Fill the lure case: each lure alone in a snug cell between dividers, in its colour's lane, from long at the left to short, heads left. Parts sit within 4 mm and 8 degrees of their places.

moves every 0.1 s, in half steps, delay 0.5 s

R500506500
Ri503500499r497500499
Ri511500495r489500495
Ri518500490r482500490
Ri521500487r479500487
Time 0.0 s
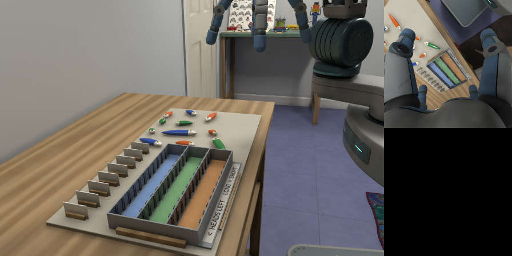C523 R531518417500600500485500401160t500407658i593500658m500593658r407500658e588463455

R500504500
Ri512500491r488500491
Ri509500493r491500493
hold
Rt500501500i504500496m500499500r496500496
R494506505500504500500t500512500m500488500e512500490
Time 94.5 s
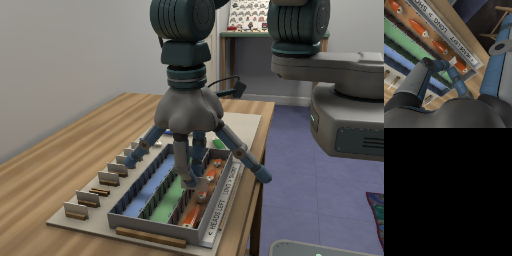C523 R497570371502600499470500405000t500492657i621500641m500511657r379500641e532462416

hold
R500506500
R498510501
R500512503
R500512503
R500516500
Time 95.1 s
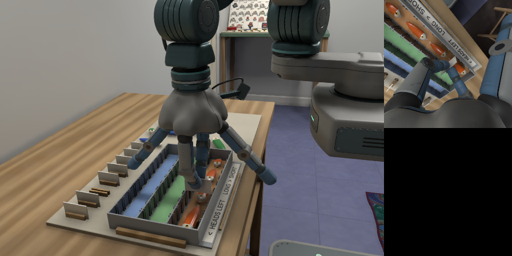C523 R498570371503600499470500405000t500492657i621500641m500511657r379500641e533462416

R500522500
R500526500501500502500
R500526500501500504500
R502522499501500504500
R502516499501500504500m500499500
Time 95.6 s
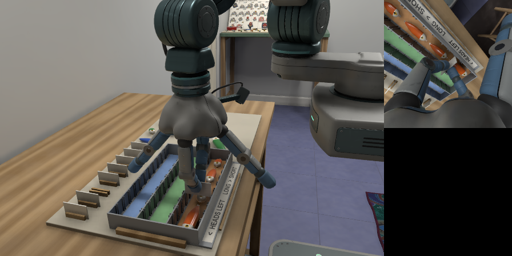C523 R498572371503600499470500405000t500492657i621500641m500511657r379500641e532463416

Rt500501500
Rt500499500m500501500
R500502500t500497500m500504500
Rt500495500m500505500
Rm500503500
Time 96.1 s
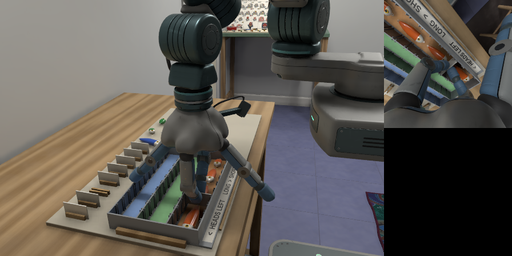C523 R498578371501600500469500405000t500492657i621500641m500510657r379500641e531465413

Rt500496500i501500499r499500499
Ri502500498m500501500r498500498
hold
Ri502500498r498500498
hold
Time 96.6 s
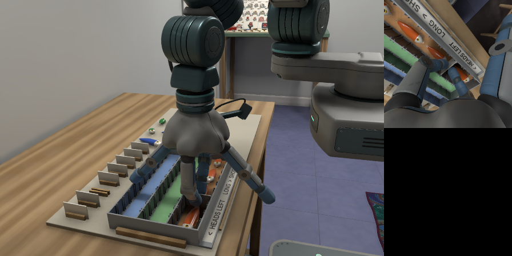C523 R498578371500600500470500405006t500488657i621500641m500513657r379500641e532465412

hold
R500488500i501500499r499500499
R498472501
R491460508
R477460519
R453476537
R432492552500500497500
